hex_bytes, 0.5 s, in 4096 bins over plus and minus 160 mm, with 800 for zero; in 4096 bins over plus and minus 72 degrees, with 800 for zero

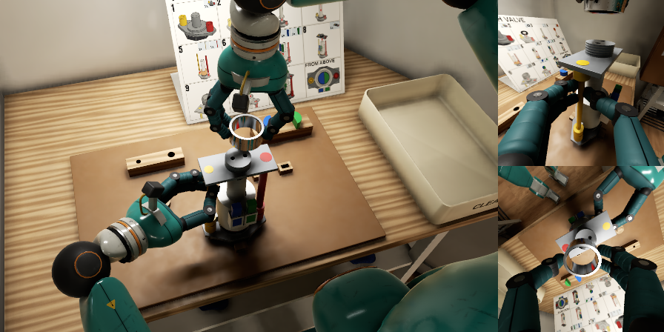R 24 476 441, 0 100 0, -99 0 16, 45, tips 0 -31 145, 12 31 146, -12 31 146. L -37 593 412, 65 21 73, 75 0 -67, 2, tips 0 10 145, 12 -9 147, -12 -10 147. Base. Camera 770, 4 79 61, 100 -6 0

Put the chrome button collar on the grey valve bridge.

85D8669107F98066C6C36800800800800800800800800800800800800800800800FFF800800800800800800800800800800800800
